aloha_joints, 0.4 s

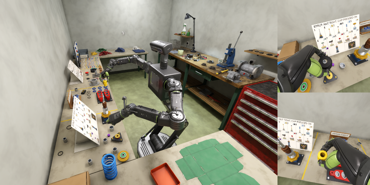R joints 109 84 -104 104 -84 48 -140, 496 -366 308, 9 49 -87, 98 -19 -1, 31, tips 15 22 124, 23 67 125, 7 68 125, -10 43 56, -22 42 51. L joints 76 62 -82 111 66 -44 65, 515 172 226, 0 -49 -87, -100 1 -1, 52, tips 16 -16 124, 22 -86 129, 7 -80 126, -10 -42 56, -22 -42 51. Torso joints 461. Base. Camera 607 951 929, -30 -80 -51, -94 35 0
[1.326, 1.083, -1.436, 1.943, 1.157, -0.766, 1.136, 0.54, 0.016, -0.016, 0.124, 0.022, -0.086, 0.129, 0.007, -0.080, 0.126, -0.010, -0.042, 0.056, -0.022, -0.042, 0.051, 1.897, 1.472, -1.816, 1.818, -1.469, 0.840, -2.447, 0.32, 0.015, 0.022, 0.124, 0.023, 0.067, 0.125, 0.007, 0.068, 0.125, -0.010, 0.043, 0.056, -0.022, 0.042, 0.051, 0.461, 0.000, 0.000, 0.000]

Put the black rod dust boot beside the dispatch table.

[1.215, 1.248, -1.457, 1.830, 1.419, -0.586, 0.735, 0.38, 0.016, -0.032, 0.121, 0.023, -0.090, 0.128, 0.006, -0.064, 0.122, -0.010, -0.042, 0.057, -0.021, -0.042, 0.050, 1.896, 1.471, -1.816, 1.817, -1.470, 0.840, -2.447, 0.17, 0.017, 0.043, 0.118, 0.022, 0.057, 0.122, 0.006, 0.058, 0.122, -0.011, 0.042, 0.056, -0.021, 0.041, 0.052, 0.461, 0.000, 0.000, 0.000]
